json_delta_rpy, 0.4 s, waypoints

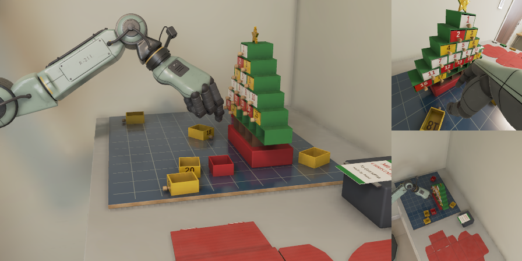R 707 -8 94, 38 24 -89, 53 -85 0, 29, tips 20 23 149, 20 90 150, 8 53 90, -13 48 79. Base. Camera 461 -938 363, 22 93 -31, 97 -23 -1

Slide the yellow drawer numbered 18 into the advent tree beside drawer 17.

{"arm": {"position": {"x": -9.9, "y": 23.7, "z": -1.9}, "rotation": {"roll": -3.4, "pitch": 6.1, "yaw": 30.0}, "thumb": {"thumb_x": -0.1, "thumb_y": 0.0, "thumb_z": 0.0}, "index": {"index_x": -0.1, "index_y": -0.2, "index_z": 0.0}, "middle": {"middle_x": 0.0, "middle_y": 0.1, "middle_z": 0.2}, "ring": {"ring_x": 0.0, "ring_y": 0.0, "ring_z": 0.1}}}
